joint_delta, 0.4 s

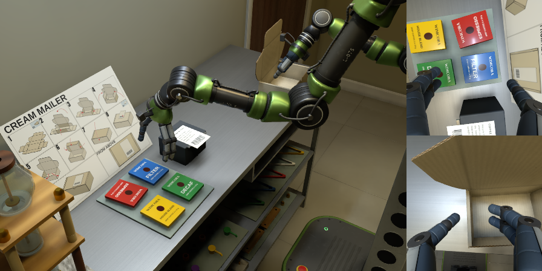R joints -4 -16 122 42 -82 79, 459 -118 129, 50 6 -87, 12 -99 0, 48, tips 0 -33 146, 12 32 146, -12 32 146. L joints 31 15 91 18 -68 130, 564 510 121, 5 26 -96, 98 -21 -1, 114, tips 0 66 146, 12 -65 147, -12 -65 147. Torso joints 740. Base. Camera -119 1242 891, 46 -66 -59, -82 -57 0

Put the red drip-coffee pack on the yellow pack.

R500500500500500500501t500500500i500500500m500500500 L604660209519601600501i500499500m500500500 B500500500
